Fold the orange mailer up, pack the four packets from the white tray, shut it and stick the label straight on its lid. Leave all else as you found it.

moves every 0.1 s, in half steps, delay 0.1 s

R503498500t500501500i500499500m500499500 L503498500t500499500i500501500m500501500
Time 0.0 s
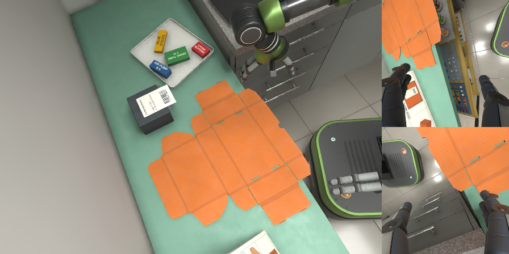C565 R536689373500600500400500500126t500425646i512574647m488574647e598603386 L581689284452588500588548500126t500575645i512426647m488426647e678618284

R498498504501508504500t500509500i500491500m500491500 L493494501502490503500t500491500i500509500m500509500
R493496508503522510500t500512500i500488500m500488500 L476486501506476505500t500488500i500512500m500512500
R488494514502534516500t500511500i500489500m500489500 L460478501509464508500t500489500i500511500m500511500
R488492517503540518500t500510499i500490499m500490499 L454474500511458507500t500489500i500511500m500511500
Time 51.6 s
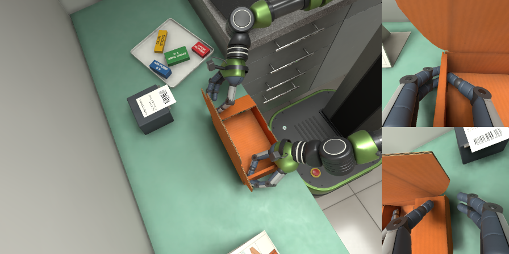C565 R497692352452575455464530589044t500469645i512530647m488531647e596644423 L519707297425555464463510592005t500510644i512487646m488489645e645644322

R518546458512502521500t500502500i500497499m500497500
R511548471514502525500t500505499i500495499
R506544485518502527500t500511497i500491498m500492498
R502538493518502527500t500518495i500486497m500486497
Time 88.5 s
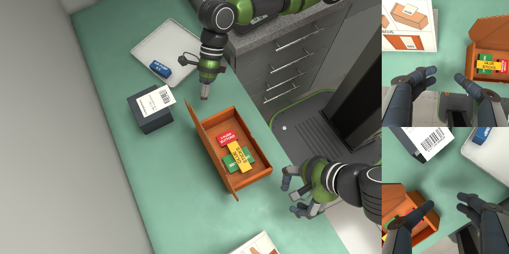C565 R486686366481598502516501599041t500470646i512530647m488528647e579644416 L537673278469594486458500591034t500526645i512476646m488475647e630645318

R401498591500538497500t500501500i500498500m500499500
R401498591502540499500
R400500590502540499500
R406504585502538499500
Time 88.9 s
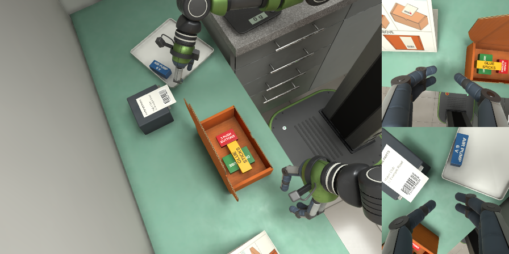C565 R469686381484599506538501593037t500473645i512527647m488526646e569643415 L537673278469594486458500591034t500526645i512476646m488475647e630645318

R413514580500536497500
R421532571499534498500
R432546563500532500500
R455538543500522500500
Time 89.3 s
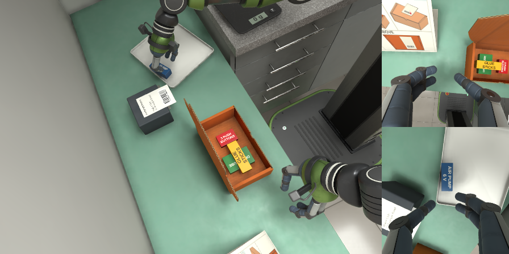C565 R454689394488599508556500583037t500472646i512527647m488526647e558640415 L537673278469594486458500591034t500526645i512476646m488475647e630645318

R479522522
hold
hold
R503498500
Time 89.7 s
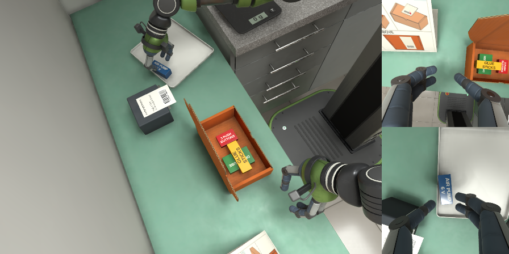C565 R450693398488599509562500578037t500472646i512527647m488526647e553639416 L537673278469594486458500591034t500526645i512476646m488475647e630645318

hold
R497518502
R491550507500498500500
R487572510
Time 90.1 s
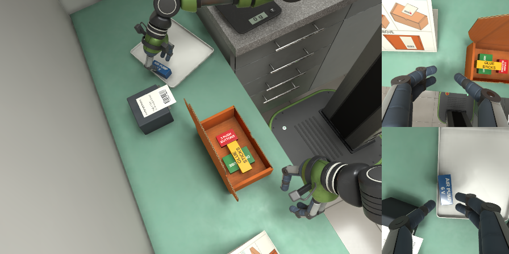C565 R450695398488599509562500579037t500472646i512527647m488526647e553639416 L537673278469594486458500591034t500526645i512476646m488475647e630645318

R491574507
R496554505
R501530502
hold
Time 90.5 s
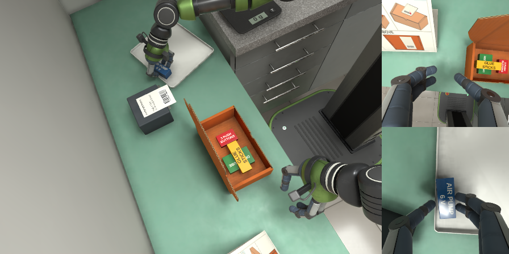C565 R448706400488599509561500579037t500472646i512527647m488526647e550637416 L537673278469594486458500591034t500526645i512476646m488475647e630645318

hold
Rt500505500i500494500m500495500
hold
Rt500505500i500494500m500495500
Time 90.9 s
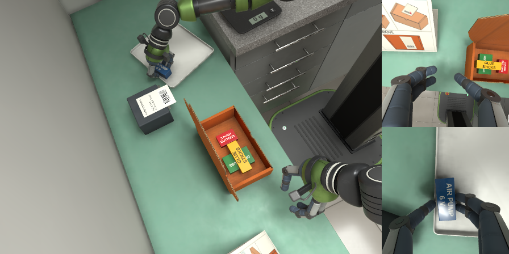C565 R448707400488599509561500579033t500474646i512525647m488525647e550637416 L537673278469594486458500591034t500526645i512476646m488475647e630645318

Ri500500499m500495500
Rt500500499m500498500
Rt500505498i500495498m500497499
Rt500509497i500491498m500495498
Rt500512496i500490498m500492497
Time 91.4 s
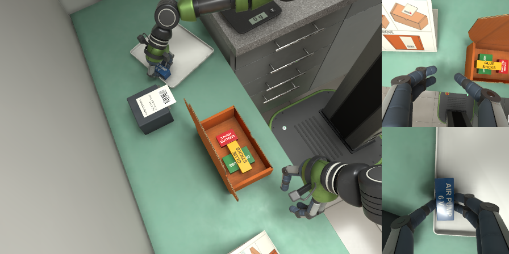C565 R448707400488599509561500579030t500476645i512523646m488522647e550637416 L537673278469594486458500591034t500526645i512476646m488475647e630645318

R503488500
R503472500
R501450502t500511497
R501434502
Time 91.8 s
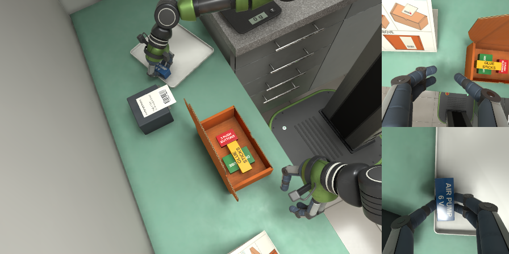C565 R448706400488599509561500579027t500477645i512522647m488521646e551638416 L537673278469594486458500591034t500526645i512476646m488475647e630645318

R502438499
R502458499
hold
hold
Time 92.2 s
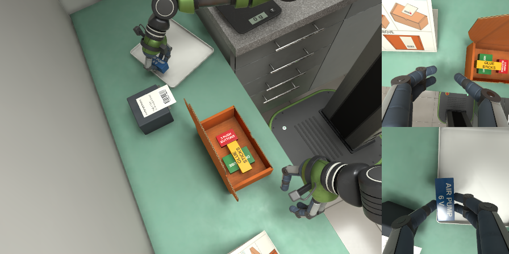C565 R448696399488599509561500579027t500478645i512522647m488521646e551638416 L537673278469594486458500591034t500526645i512476646m488475647e630645318

hold
hold
R523468484500486500500
R544440469500472500500
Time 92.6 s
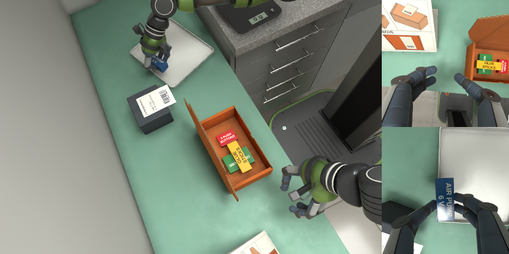C565 R448696399488599509561500579027t500478645i512522647m488521646e551638416 L537673278469594486458500591034t500526645i512476646m488475647e630645318

R563432454501462502500
R572446447500460500500
R584470435500458500500t500510497i500490497
R595486427500456500500
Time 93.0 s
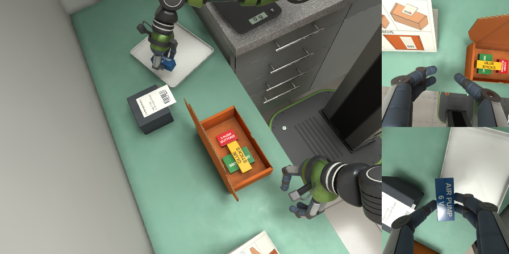C565 R457686392486599507544500590027t500478645i512522647m488521646e557640416 L537673278469594486458500591034t500526645i512476646m488475647e630645318

R604496419500452500500
R608498417500452500500
R609498416499452498500
R605498414499452498500
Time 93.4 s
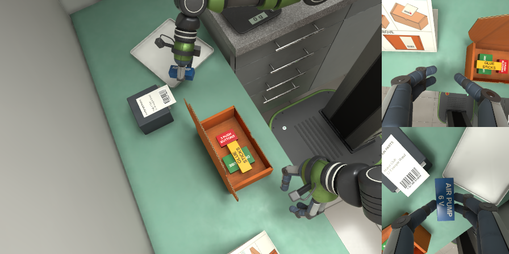C565 R474685379484599503518500598027t500478645i512522647m488521646e568643415 L537673278469594486458500591034t500526645i512476646m488475647e630645318

R597498407499452498500
R586500398499452498500
R573500388499452498500
R564500383499452498500
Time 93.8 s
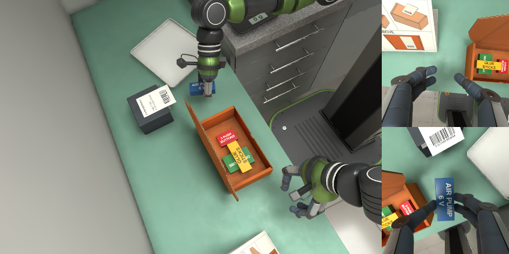C565 R490685363484599499491500600027t500478645i512522647m488521646e575644415 L537673278469594486458500591034t500526645i512476646m488475647e630645318

R557498378500452500500
R554500380500452500500
R546508399500460500500
R534524423499468498500
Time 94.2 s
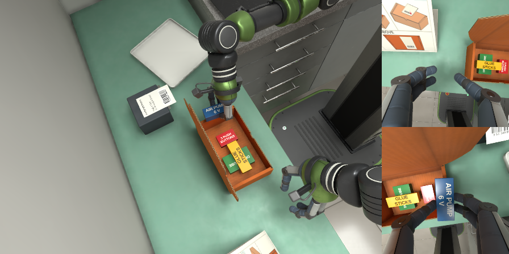C565 R499686343485599495464499593027t500478645i512522647m488521646e572643411 L537673278469594486458500591034t500526645i512476646m488475647e630645318

R521550451499480498500
R512572473
R506582488
R502578496
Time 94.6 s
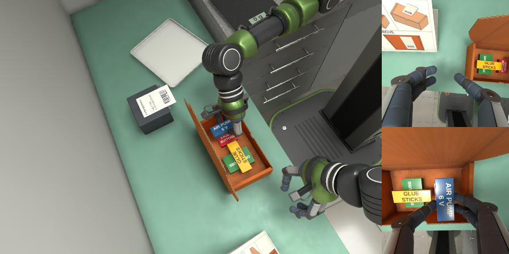C565 R503694334486599494454499589027t500478645i512522647m488521646e570642407 L537673278469594486458500591034t500526645i512476646m488475647e630645318

R500554500
Rt500507499i500492498m500494499
Rt500502499i500497499m500498499
Rt500499500i500501500m500501500
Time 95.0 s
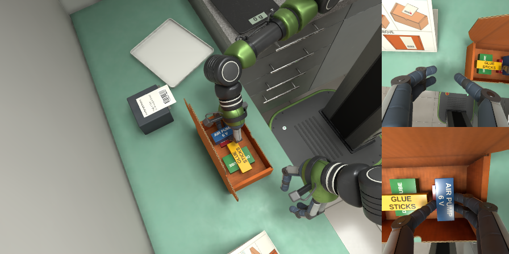C565 R502703333486599493453500589028t500477645i512522647m488521646e570642406 L537673278469594486458500591034t500526645i512476646m488475647e630645318

Rt500498500i500502500m500502500
Rt500497500i500504500m500504500
hold
Ri500503500m500503500
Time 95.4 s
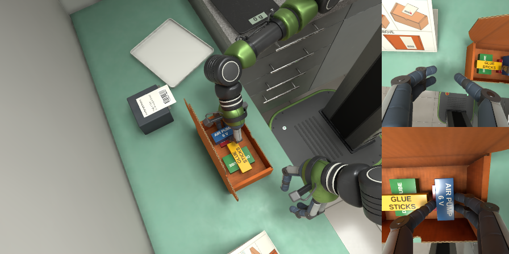C565 R503703334486599493454500589033t500474645i512525647m488523646e570642406 L537673278469594486458500591034t500526645i512476646m488475647e630645318

Rm500503500
Rm500503500
Rm500503500
hold
hold
Rm500502500
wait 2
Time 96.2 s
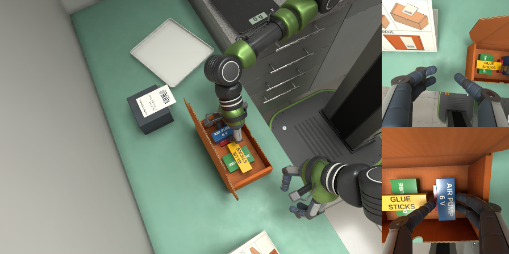C565 R503703334486599493454500589037t500473645i512527647m488527646e570642406 L537673278469594486458500591034t500526645i512476646m488475647e630645318

hold
R506454505 L486490511493512501500
R509414508m500501500 L471484518488526501500
R504394515501494504500 L458476525482536503500
R497404520501486507500m500499500 L457476526481540502500
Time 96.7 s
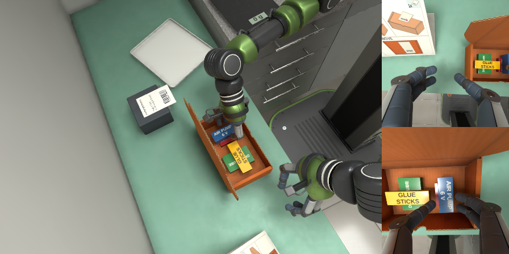C565 R503695334486599493453500588037t500473645i512527647m488528646e570642407 L534671279467593485466503594034t500526645i512476646m488475647e629644317

R487422525503474513500t500499500 L454476525480540503500
R476434528502466519500m500501500 L454476525481540502500
R470440533504460522500i500499500m500499500 L454474525480540503500
R468440534504458525500m500501500 L456474524481540502500
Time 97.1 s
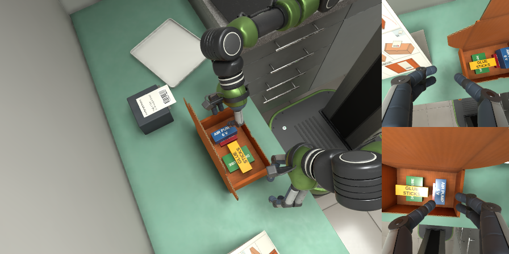C565 R501682338479597491441495581038t500472645i512527647m488527646e570642408 L526668283462591482488514598034t500526645i512476646m488475647e623644314

R467440536506458524500t500503499i500497499m500498500 L457476523480540503500
R467442536504458522500t500501500i500499500 L459480519481538502500
R467444536504458522500t500503500i500497500 L460484513481536505500
R468446534503460523500t500500501i500500501 L459486506482532506500
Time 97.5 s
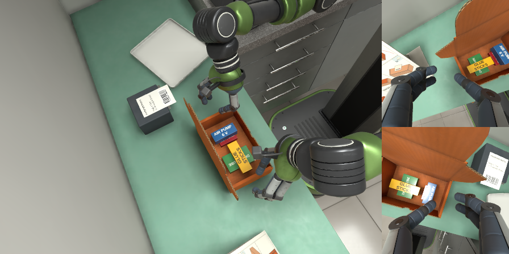C565 R495672344469594487425484564035t500474645i512525646m488526646e568642407 L519664286457588481510525596034t500526645i512476646m488475647e616643312

R470452526502464526500t500502500i500498500m500498500 L461490502482528506500
R471462518500470526500t500499501i500501500m500500501 L460492498483526508500
R469472506500472526500t500499500 L461494495483526508500
R466480498500474523500i500501500 L460496491483526508500
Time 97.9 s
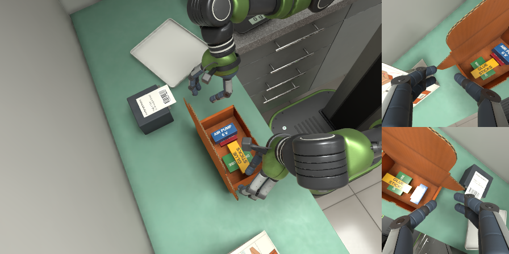C565 R489665348459589480416472547034t500474646i512525647m488525647e567642408 L512662287450585480525535590034t500526645i512476646m488475647e611642311

R461484489502472522500 L461496489484526505500
R459488483503472520500 L463498488484526505500
R457492477503470520500 L474498492488520504500
R459494476505470519500
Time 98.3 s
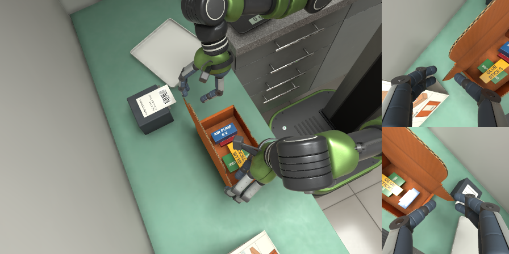C565 R482662346452584474414461533035t500474645i512525647m488526647e564641407 L505662285445581481536544582034t500526645i512476646m488475647e606640309

R471496482
hold
R498498497501496502500
hold
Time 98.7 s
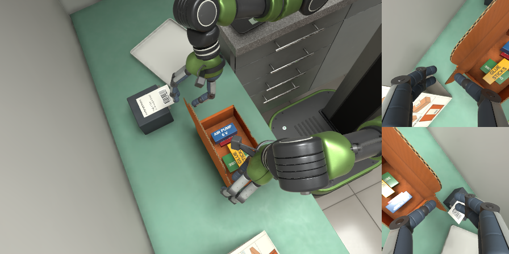C565 R477662343450581470414455523035t500474645i512525647m488526647e560640404 L504662284443580481539546580034t500526645i512476646m488475647e604640309

hold
hold
R500524503502498499500t500502499i500498499m500497499 L501522502500500497500m500501500
R500548503502498496500t500505499i500495499m500495499 L501546504502502493500m500501500
R499568506505496494500t500501500i500499500m500498500 L501566504503504490500t500497499i500502499m500503499
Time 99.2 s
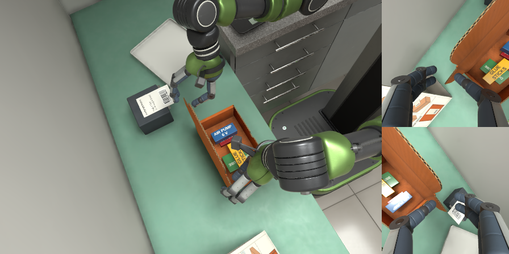C565 R477662343450581470414455522034t500474645i512525647m488525647e560640404 L504663284444580481539546580034t500526645i512476646m488475647e605640309

R501568504505496494500t500504499i500497499m500497499 L502568506503504490500t500497500i500503500m500503500
R505548506504500495500t500503501i500496501m500496501 L505548506502500493500t500496500i500504500m500504500
R509526505500506497500t500507501i500492501m500491501 L508526507500494497500t500493501i500507501m500508501
R514508505499508498500t500500501i500500501m500499500 L512508509500492500500t500499500i500500501m500501500
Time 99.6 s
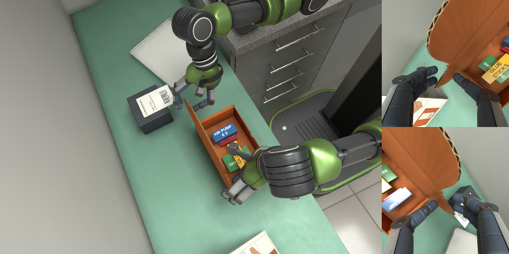C565 R477673343453583471412457519026t500478645i512521646m488521646e560640405 L504673285448583483542543580028t500523645i512478646m488478646e605640309

R515500503498510501500t500506498i500496498m500495498 L513500507500490500500t500495499i500503499m500504499
R514498505498510501500t500505500i500494500m500493500 L513498507501490502500t500491497i500507498m500507498
R515498506497514500500t500504500i500495500m500495500 L513498507503486500500t500489496i500509497m500509497
R522500506496522498500t500503501m500502500 L518500514504478502500m500508498
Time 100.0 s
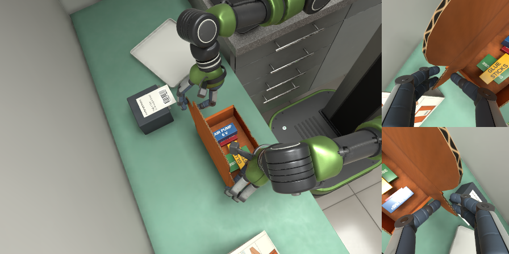C565 R479674344452583473413458524015t500484645i512516646m488516646e563641406 L505674286449584480538543582017t500517644i512482646m488483646e607641310

R531502504492534496500t500498500i500495500 L522502521508466504500t500496499i500504499
R531502501491540495500i500495500 L523502523512460506500m500506498
R528502501488540494500i500495500 L519502521513458507500t500497500i500502500m500507498
R523502500485540494500i500495500 L515502519513460507500t500497499m500508497
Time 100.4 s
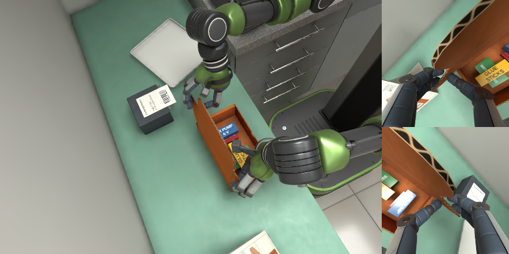C565 R482675345450584478417460540014t500484645i512511647m488519647e568642408 L508675289451584476523540589008t500511643i512489644m488485646e612642312

R520504500485540494500i500495500 L511504517515460506500t500496499i500502500m500509497
R519504498485540494500t500502499i500499499m500497499 L509504515515460506500
R519504498485540494500t500505498i500498498m500494498 L509504515515460506500t500496499
R518504497482540493500t500507498i500498498m500492498 L508504514517460509500t500496499i500501500m500510497
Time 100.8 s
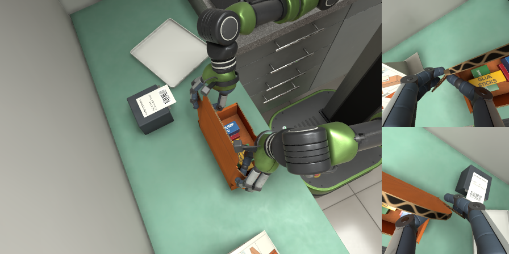C565 R486675345448584483427467561014t500483645i512506647m488521647e572643410 L510675291454584471501533594006t500511643i512491644m488485646e616643314

R516504495478540494500t500506498i500497498m500491497 L508506514520460513500i500501500
R515504493475540494500t500506498i500497499m500490497 L505506514519460515500m500511497
R515504493475540494500t500505498i500497499m500489497 L505506514519460515500t500497499i500501500
R515504493474540492500t500505498 L505506514521460517500i500501500
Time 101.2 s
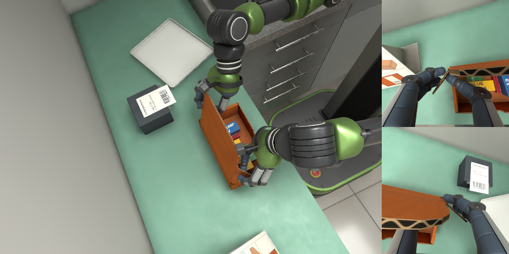C565 R488676344448584486443477579007t500488643i512504645m488521647e577644413 L511676293456585470477522595003t500509643i512492644m488486646e621644316

R514504492474540495500i500495498m500490497 L505506514522460516500t500497499i500502500
R514506492474540495500 L505506514522460516500
R514506492474538495500t500503499 L505506514522462516500t500497499
R514506495472532496500m500492498 L506508511520468520500i500503499m500508497
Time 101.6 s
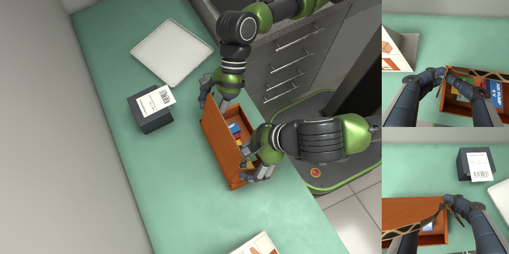C565 R490677343448584486462492592002t500492642i512505645m488517646e582644416 L512677296456584469455508589000t500508642i512493644m488489645e627644318

R513508497470524498500i500494498 L506510508520474523500
R512510499467520500500 L508510507518480524500m500506498
R512512499468516502500t500501500 L509512505518484524500i500504498
R513516500471506508500m500494498 L512516506514494527500
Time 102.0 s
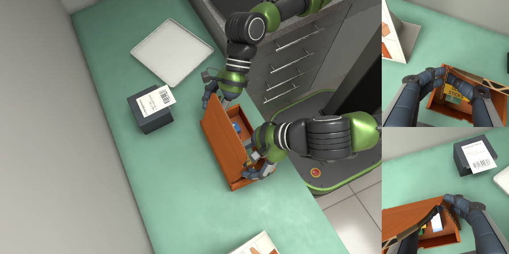C565 R492678343447583481477508597001t500493642i512505645m488516646e587645420 L513678297451583472440492580000t500508642i512492644m488490645e634644319

R515520503473498514500i500493497 L515520506508502529500
R518524507475492520500m500495499 L518524507503508533500
R518526507476490521500 L519524505500510533500m500505499
R518528507480490523500m500496499 L518526504496510531500
